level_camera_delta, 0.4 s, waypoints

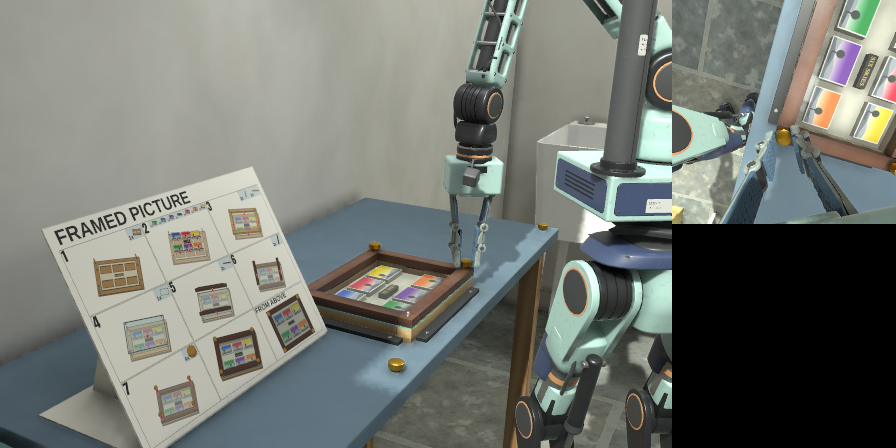R 251 449 1301, 0 100 0, -100 0 -5, 22. Base. Camera 516, 1 29 96, 100 -2 0

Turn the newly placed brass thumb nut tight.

R499502499499598500489 B500500500
